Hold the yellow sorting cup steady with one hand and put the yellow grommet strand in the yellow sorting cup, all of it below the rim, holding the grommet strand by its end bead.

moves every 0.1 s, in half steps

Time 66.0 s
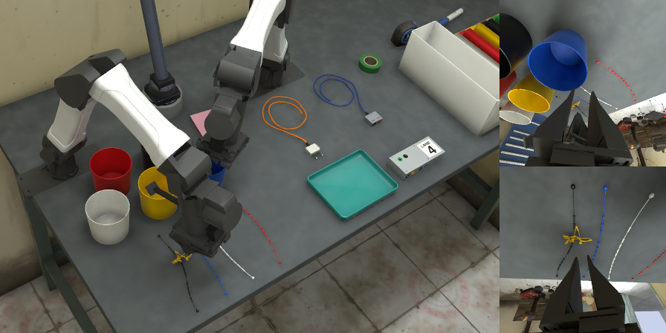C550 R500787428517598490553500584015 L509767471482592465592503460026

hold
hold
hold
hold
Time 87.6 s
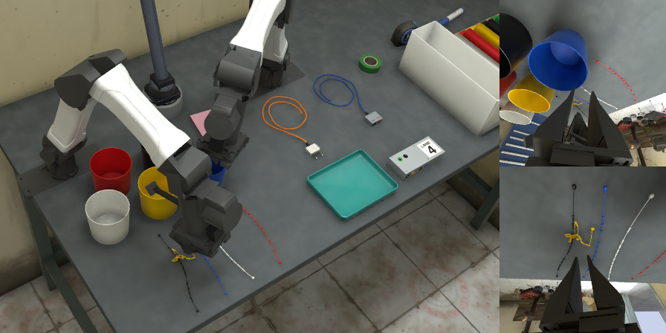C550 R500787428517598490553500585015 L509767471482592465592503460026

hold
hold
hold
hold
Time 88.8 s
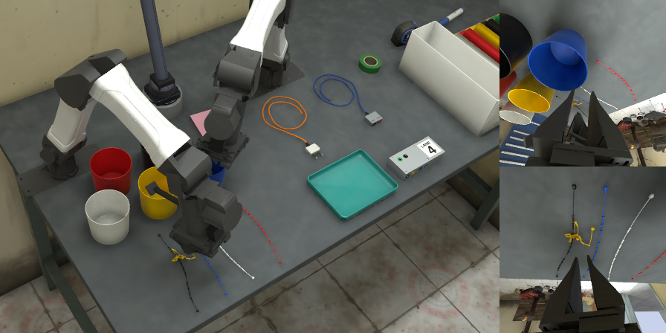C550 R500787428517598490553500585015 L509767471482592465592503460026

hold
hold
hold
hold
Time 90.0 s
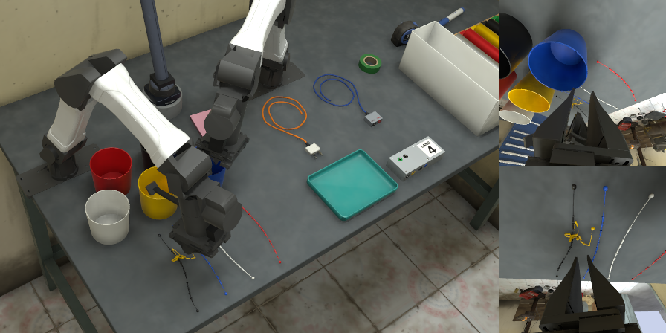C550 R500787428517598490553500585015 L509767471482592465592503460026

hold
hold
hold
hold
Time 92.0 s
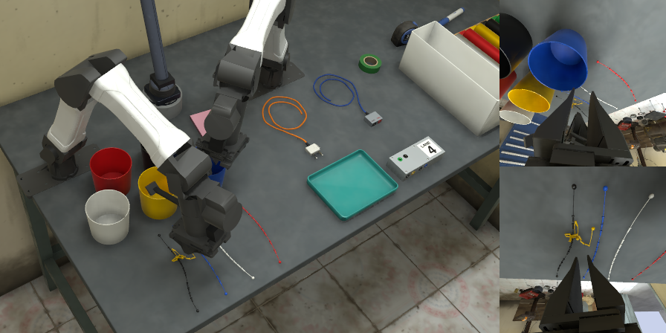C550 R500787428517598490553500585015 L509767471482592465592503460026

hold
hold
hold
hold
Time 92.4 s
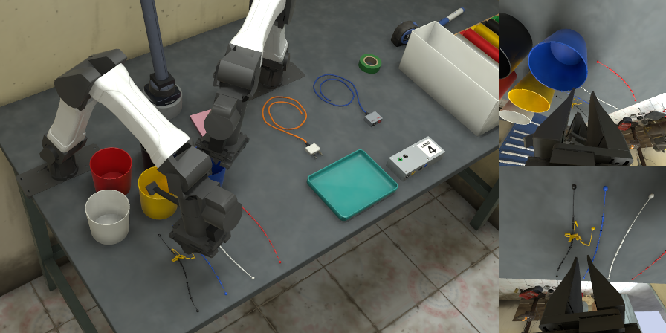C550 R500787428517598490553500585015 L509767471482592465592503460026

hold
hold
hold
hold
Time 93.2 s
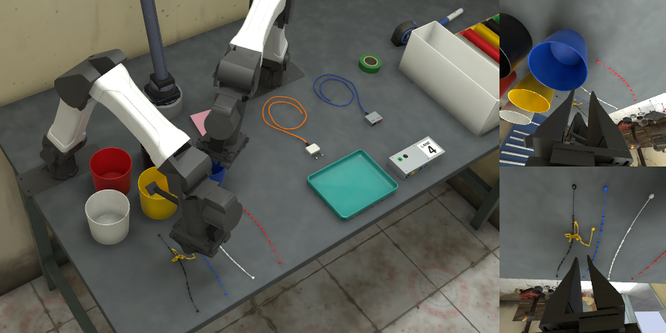C550 R500787428517598490553500585015 L509767471482592465592503460026

hold
hold
hold
hold
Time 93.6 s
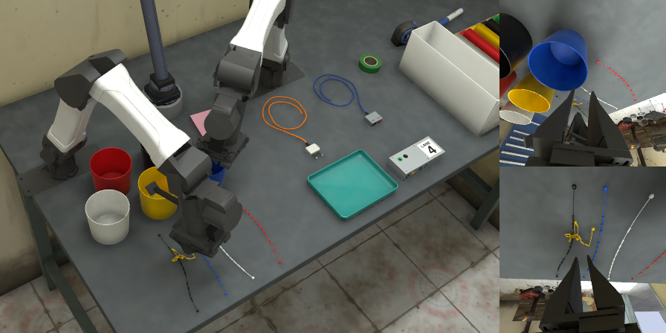C550 R500787428517598490553500585015 L509767471482592465592503460026

hold
hold
hold
hold
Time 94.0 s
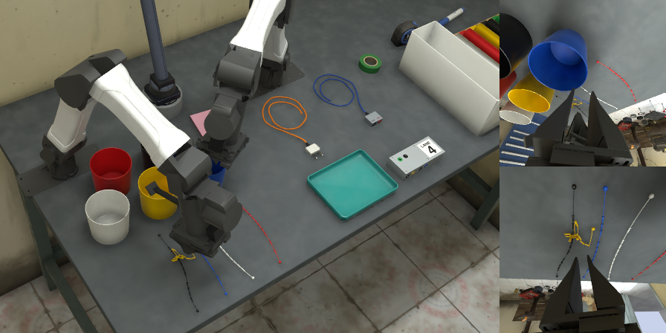C550 R500787428517598490553500585015 L509767471482592465592503460026

hold
hold
hold
hold
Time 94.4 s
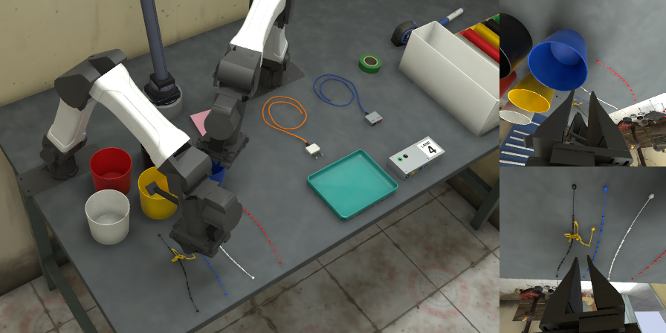C550 R500787428517598490553500585015 L509767471482592465592503460026

hold
hold
hold
hold
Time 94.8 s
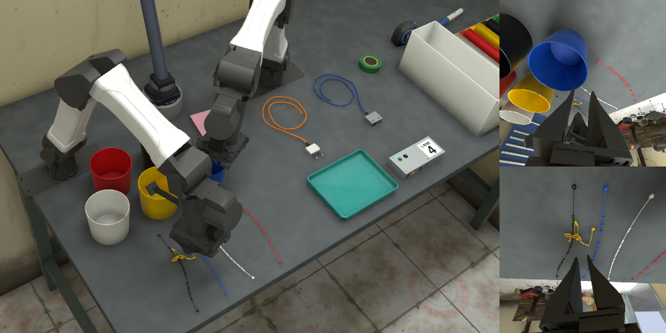C550 R500787428517598490553500585015 L509767471482592465592503460026

hold
hold
hold
hold
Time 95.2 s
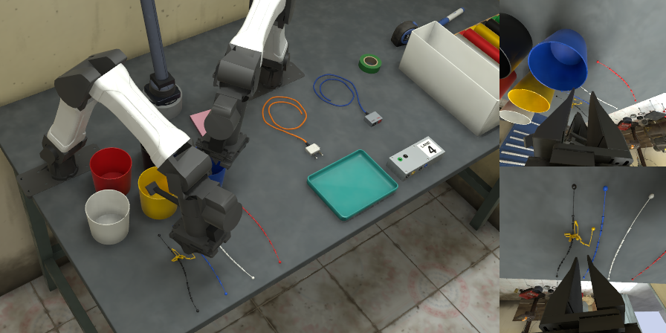C550 R500787428517598490553500585015 L509767471482592465592503460026

hold
hold
hold
hold
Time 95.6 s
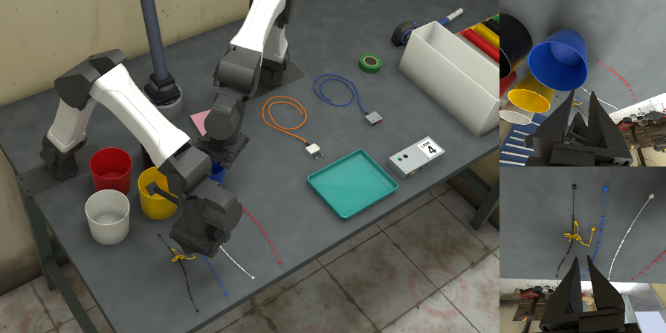C550 R500787428517598490553500585015 L509767471482592465592503460026

hold
hold
hold
hold
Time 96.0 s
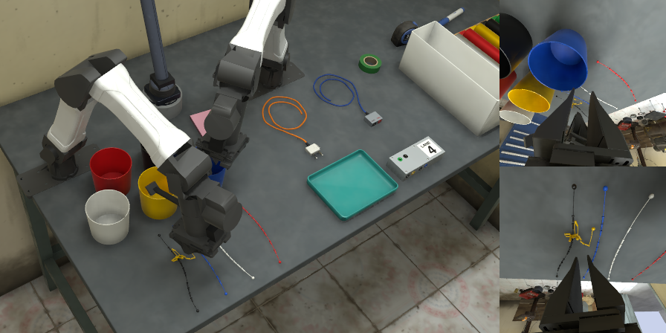C550 R500787428517598490553500585015 L509767471482592465592503460026

hold
hold
hold
hold
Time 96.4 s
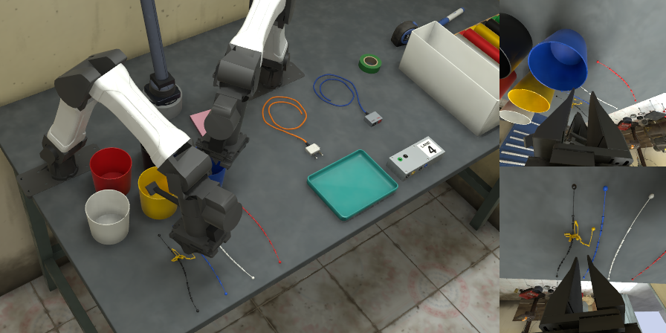C550 R500787428517598490553500585015 L509767471482592465592503460026

R499504506500492502500
R497508514501484504500
R493512523503472507500
R494512531503466507500
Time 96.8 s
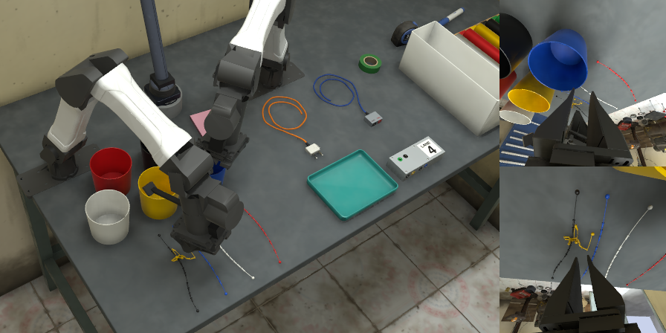C550 R500788430515599492544500590015 L509767471482592465592503460026

R493516533503462507500
R491518533503462507500
R493518525503466505500
R496518520503470505500
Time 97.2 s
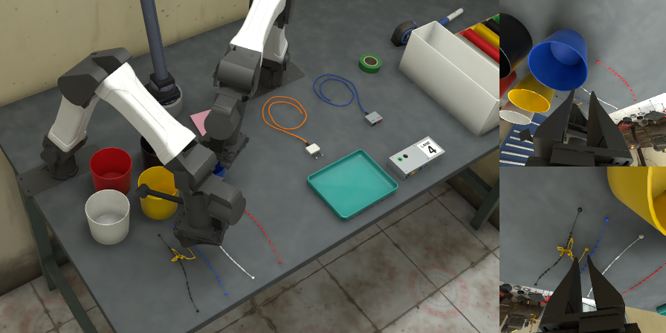C550 R498791435512599497525500597015 L509767471482592465592503460026

R498520512502478502500
R498526508
R497530505
R499528504
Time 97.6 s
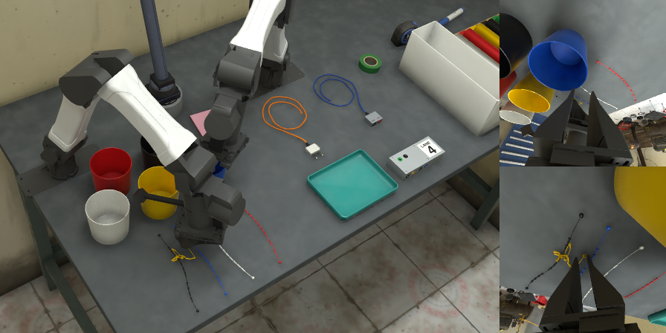C550 R498795436512599498518500598015 L509767471482592465592503460026

R499520504
hold
hold
hold
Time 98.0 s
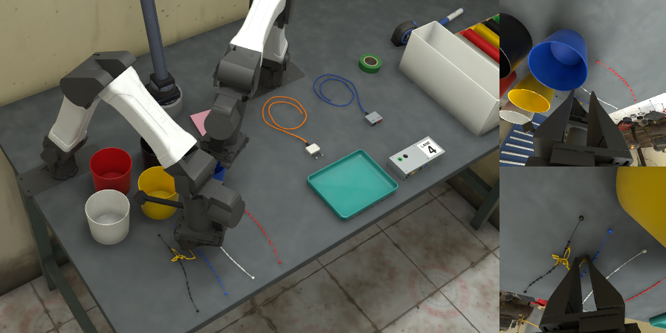C550 R498796436512599498518500598015 L509767471482592465592503460026

hold
R502506502
hold
hold
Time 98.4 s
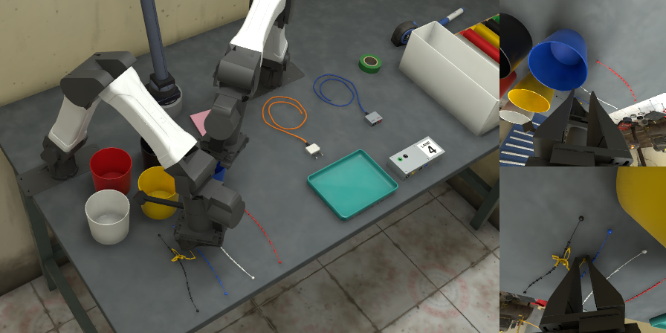C550 R498796436512599498518500598015 L509767471482592465592503460026

hold
R502504502
hold
hold
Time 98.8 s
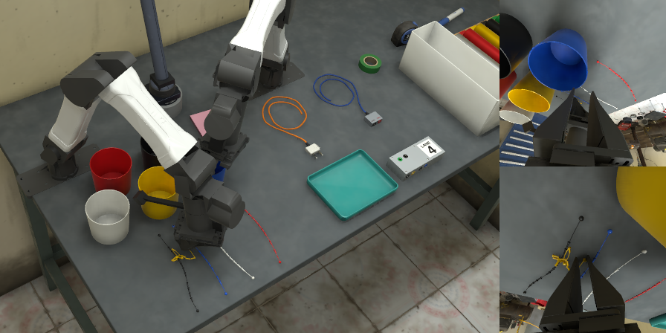C550 R498796436512599498518500598015 L509767471482592465592503460026

hold
hold
hold
hold
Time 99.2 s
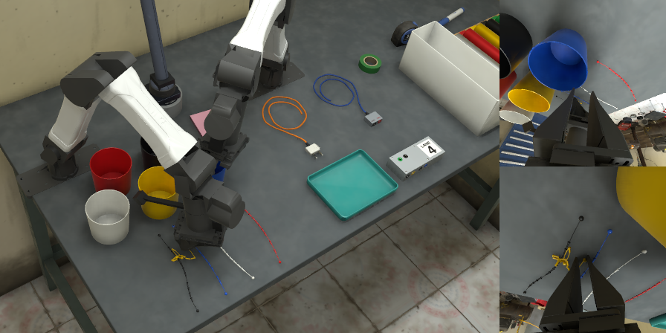C550 R498796436512599498518500598015 L509767471482592465592503460026

hold
hold
hold
hold
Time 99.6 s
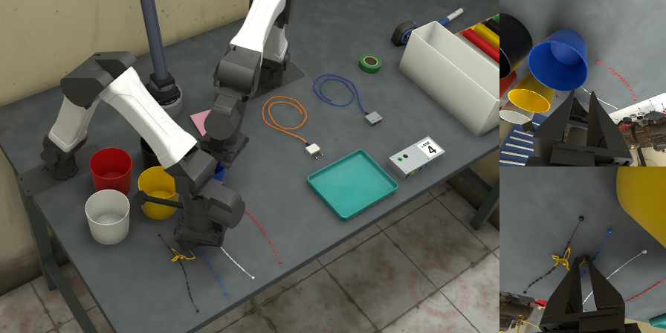C550 R498796436512599498518500598015 L509767471482592465592503460026

hold
hold
hold
hold
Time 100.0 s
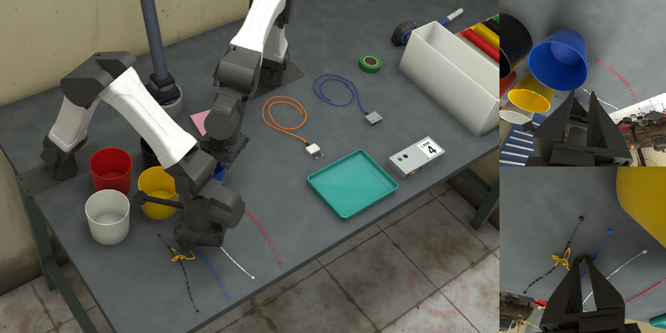C550 R498796436512599498518500598015 L509767471482592465592503460026

hold
hold
hold
hold
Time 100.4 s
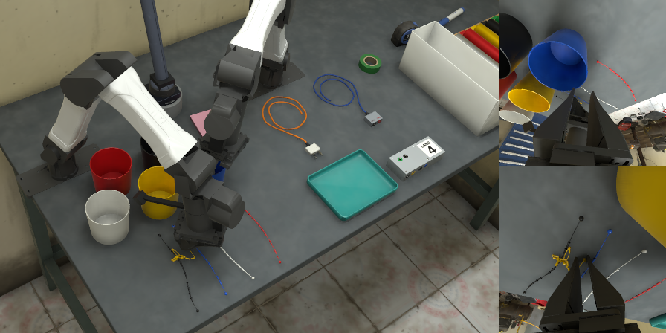C550 R498796436512599498518500598015 L509767471482592465592503460026

hold
hold
hold
hold
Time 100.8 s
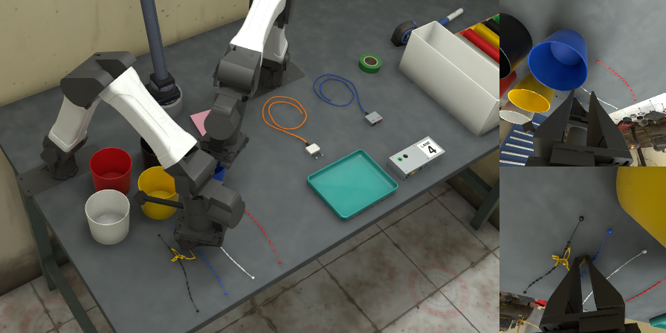C550 R498796436512599498518500598015 L509767471482592465592503460026

hold
hold
hold
hold
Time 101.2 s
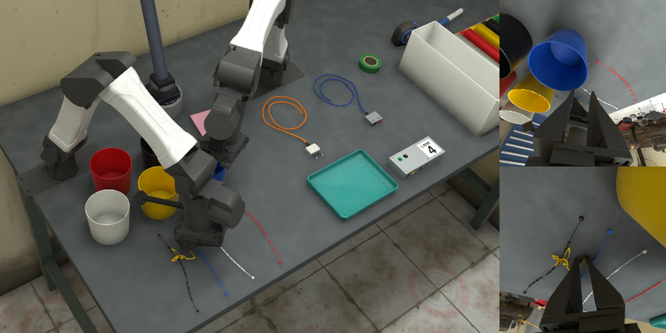C550 R498796436512599498518500598015 L509767471482592465592503460026

hold
hold
hold
hold
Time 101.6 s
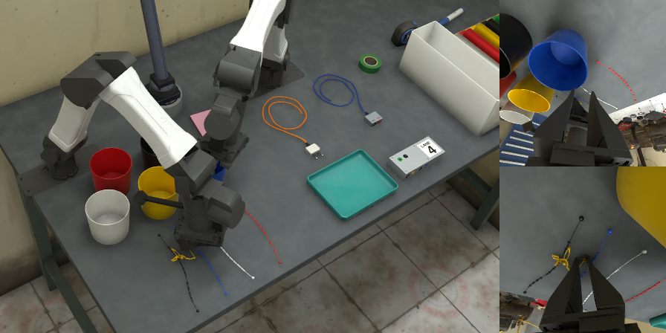C550 R498796436512599498518500598015 L509767471482592465592503460026

hold
hold
hold
hold
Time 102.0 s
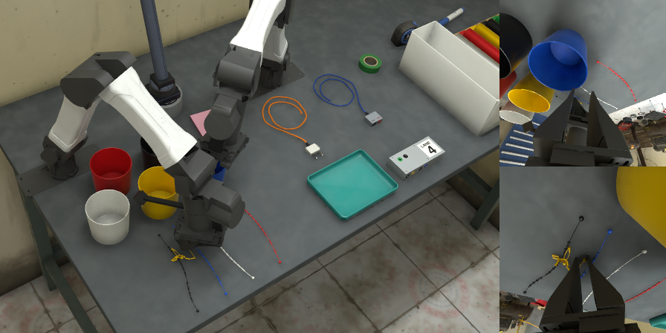C550 R498796436512599498518500598015 L509767471482592465592503460026

hold
hold
hold
hold
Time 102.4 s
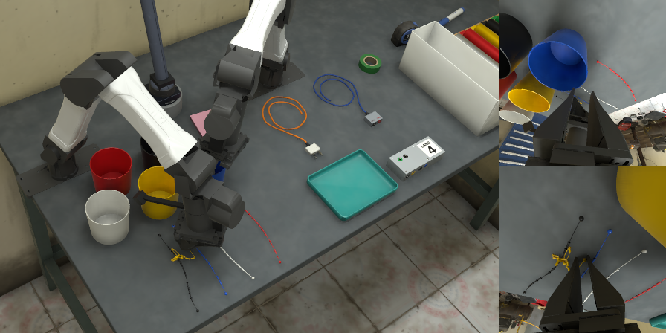C550 R498796436512599498518500598015 L509767471482592465592503460026

hold
hold
hold
hold
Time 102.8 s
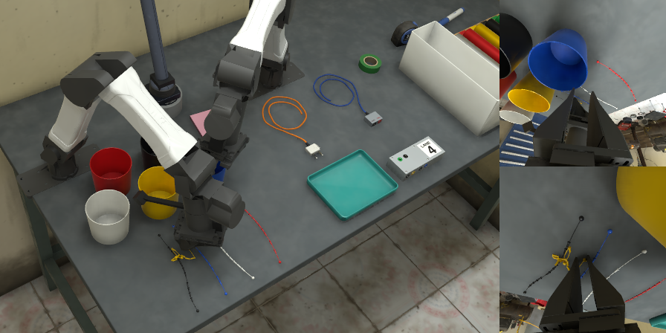C550 R498796436512599498518500598015 L509767471482592465592503460026

hold
hold
hold
hold
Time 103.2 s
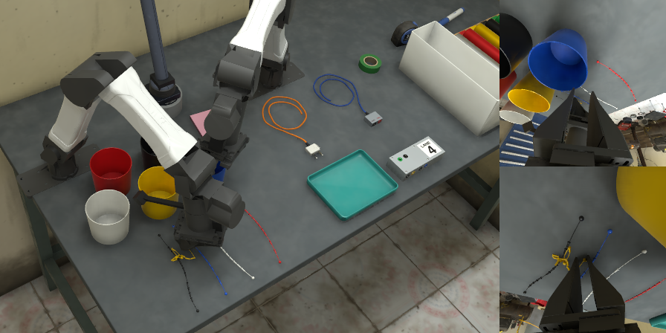C550 R498796436512599498518500598015 L509767471482592465592503460026

hold
hold
hold
hold
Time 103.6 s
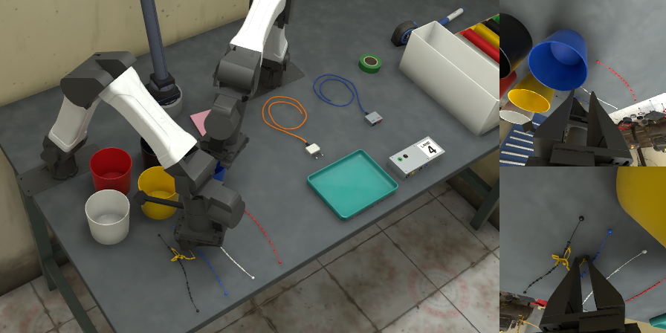C550 R498796436512599498518500598015 L509767471482592465592503460026

hold
hold
hold
hold
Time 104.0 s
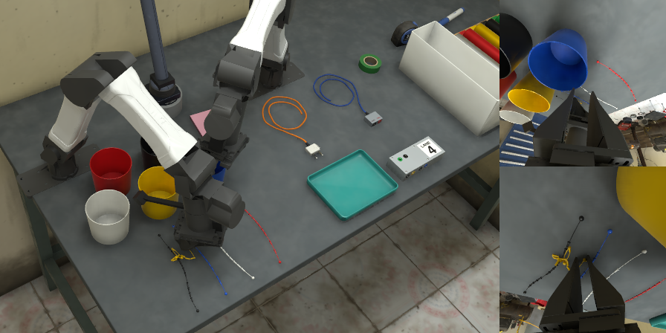C550 R498796436512599498518500598015 L509767471482592465592503460026

hold
hold
hold
hold
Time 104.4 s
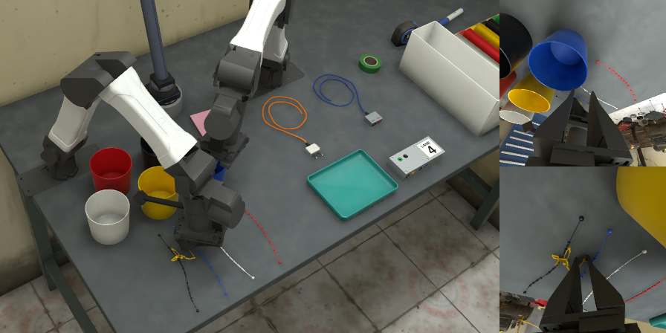C550 R498796436512599498518500598015 L509767471482592465592503460026

hold
hold
hold
hold
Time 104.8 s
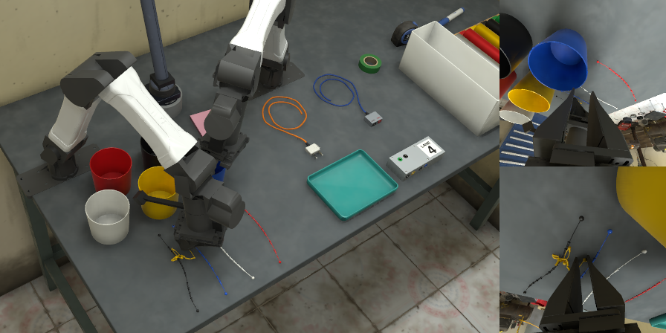C550 R498796436512599498518500598015 L509767471482592465592503460026

hold
hold
hold
hold
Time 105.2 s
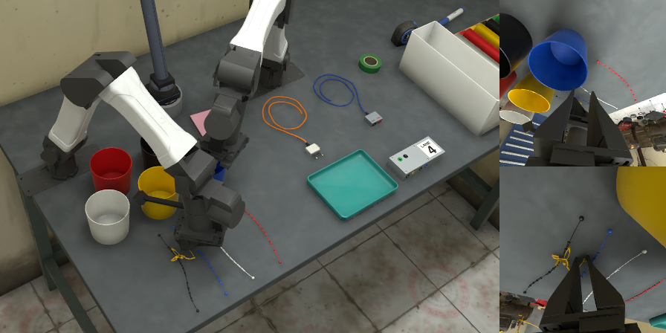C550 R498796436512599498518500598015 L509767471482592465592503460026

hold
hold
hold
hold
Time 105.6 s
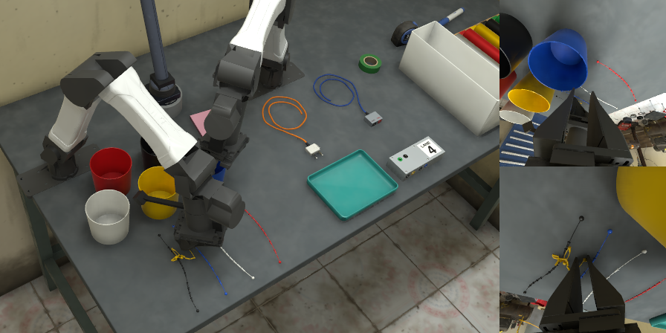C550 R498796436512599498518500598015 L509767471482592465592503460026

hold
hold
hold
hold
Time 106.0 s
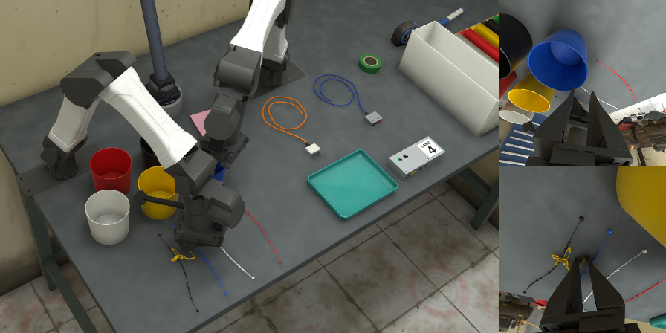C550 R498796436512599498518500598015 L509767471482592465592503460026

hold
hold
hold
hold
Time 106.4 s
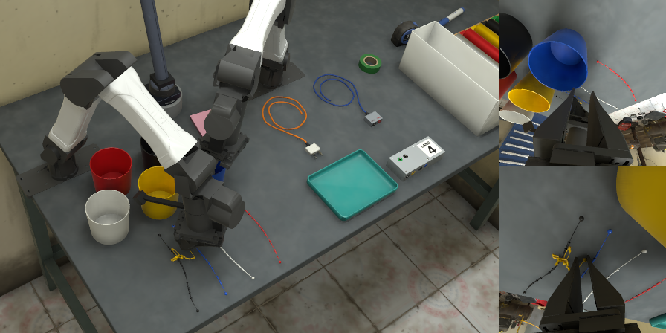C550 R498796436512599498518500598015 L509767471482592465592503460026

hold
hold
hold
hold
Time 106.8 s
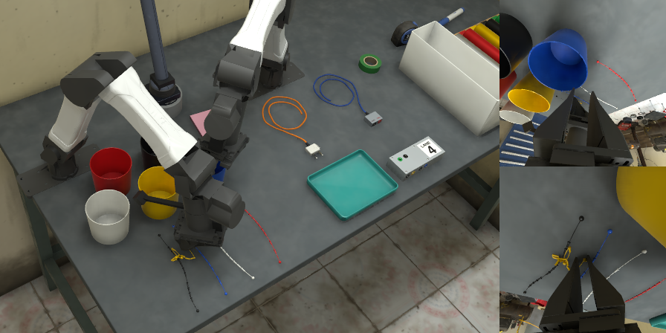C550 R498796436512599498518500598015 L509767471482592465592503460026

hold
hold
hold
hold
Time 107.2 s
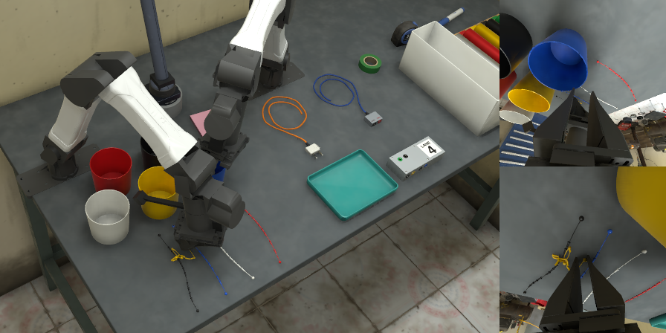C550 R498796436512599498518500598015 L509767471482592465592503460026

hold
hold
hold
hold
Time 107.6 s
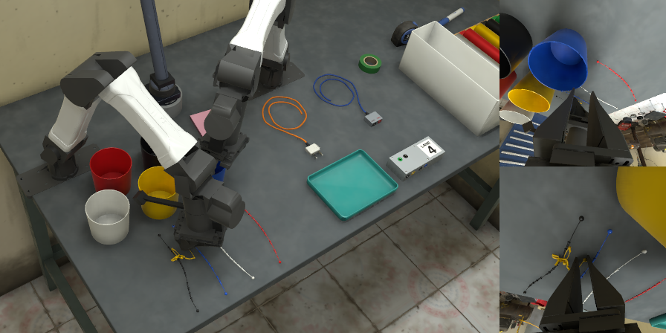C550 R498796436512599498518500598015 L509767471482592465592503460026

hold
hold
hold
hold
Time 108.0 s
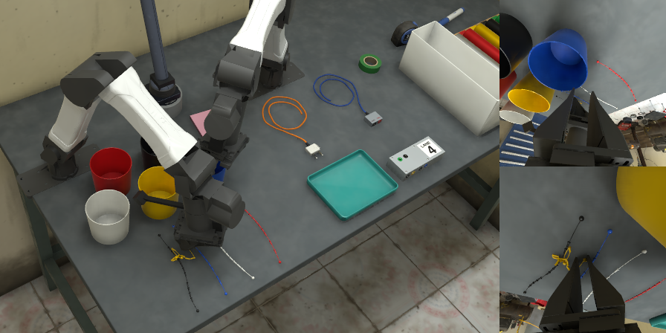C550 R498796436512599498518500598015 L509767471482592465592503460026

R505506505
R509506508502498500497
R511506508
R509506506502498500497
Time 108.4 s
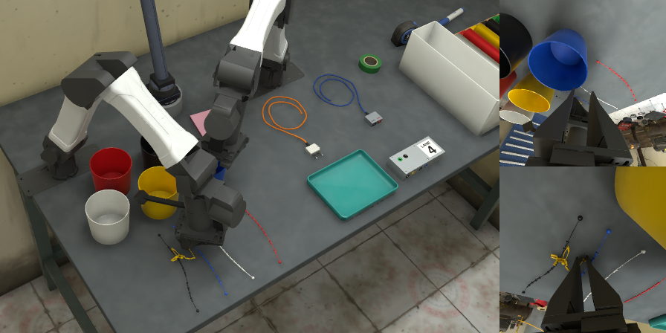C550 R498796437511599498518500598011 L509767471482592465592503460026

R507506506500498498497
hold
R505506503500500498497
hold
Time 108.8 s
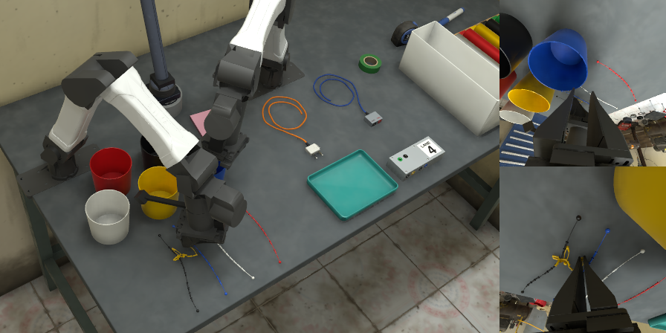C550 R498796437511599498518500598005 L509767471482592465592503460026

hold
hold
hold
R505506503502500500506
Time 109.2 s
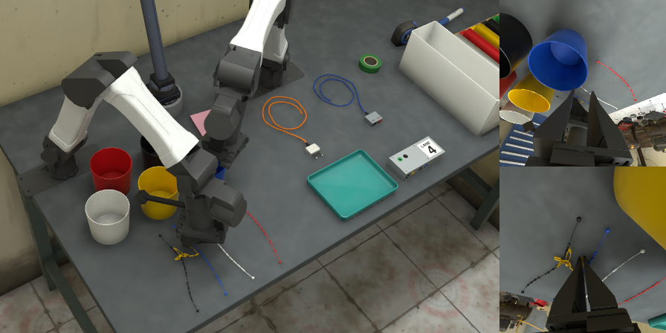C550 R498796437511599498517500598005 L509767471482592465592503460026

hold
hold
R505506503500500498500
hold
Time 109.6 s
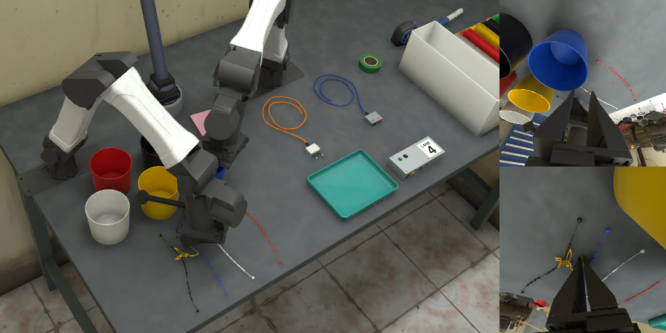C550 R498796437511599498518500598005 L509767471482592465592503460026

hold
hold
hold
hold
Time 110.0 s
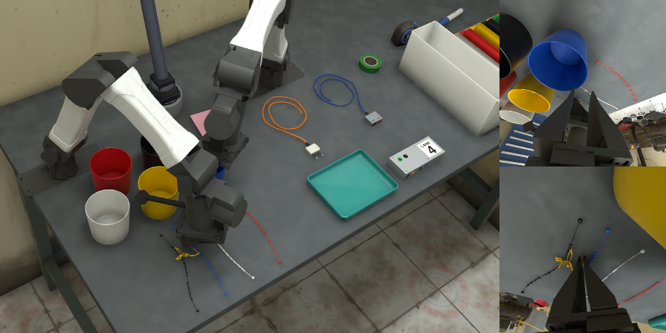C550 R498796437511599498518500598005 L509767471482592465592503460026

hold
hold
hold
hold
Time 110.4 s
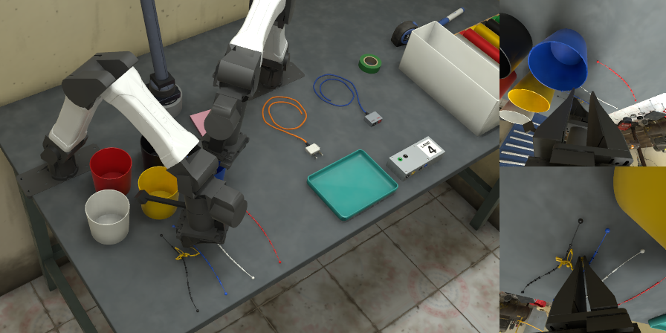C550 R498796437511599498518500598005 L509767471482592465592503460026

hold
hold
hold
hold
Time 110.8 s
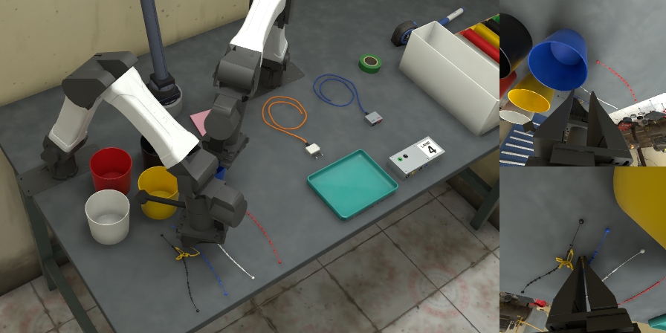C550 R498796437511599498518500598005 L509767471482592465592503460026

hold
hold
hold
hold
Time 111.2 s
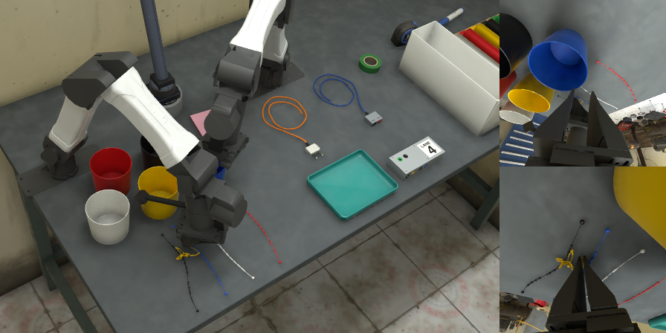C550 R498796437511599498518500598005 L509767471482592465592503460026

hold
hold
hold
hold
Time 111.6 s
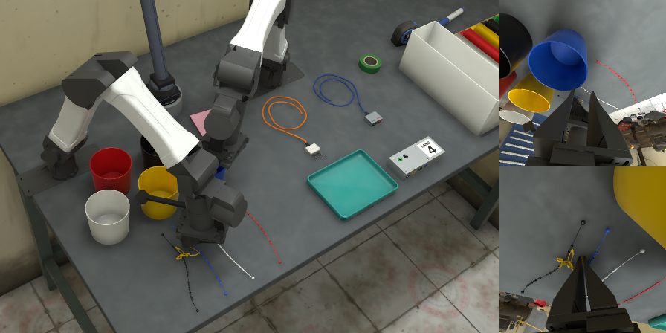C550 R498796437511599498518500598005 L509767471482592465592503460026

hold
hold
hold
hold
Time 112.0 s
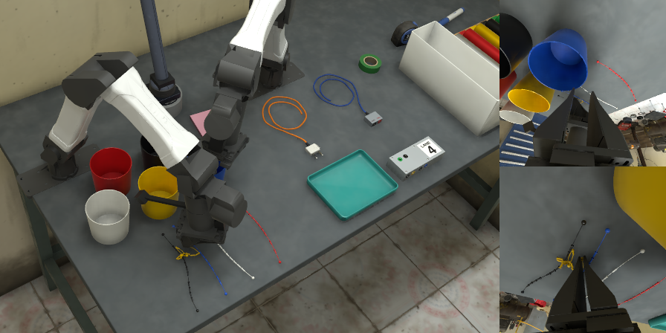C550 R498796437511599498518500598005 L509767471482592465592503460026

hold
hold
hold
hold
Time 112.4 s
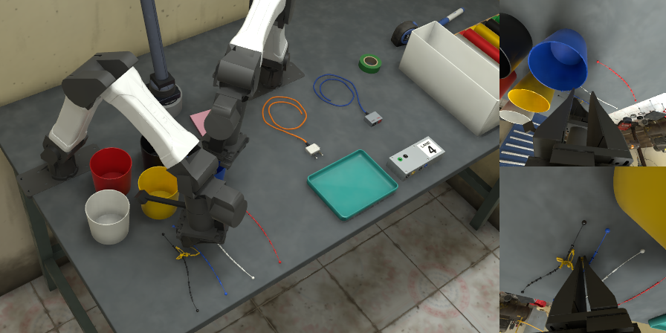C550 R498796437511599498518500598005 L509767471482592465592503460026

hold
hold
hold
hold
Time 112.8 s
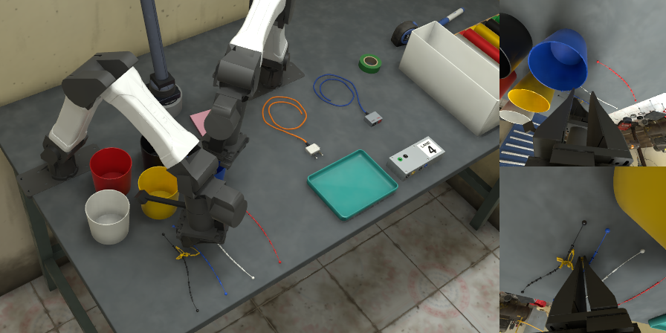C550 R498796437511599498518500598005 L509767471482592465592503460026

hold
hold
hold
hold
